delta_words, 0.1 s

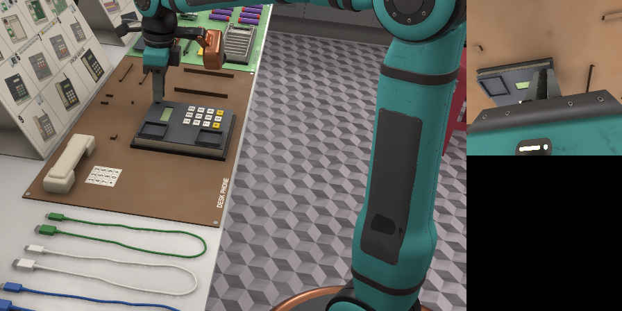R -116 588 1069, 0 100 1, 7 -1 100, 14. Camera 635, 5 57 82, 100 -8 0

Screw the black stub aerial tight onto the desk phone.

R left 2 down 2 near 1 cw 23 close 4
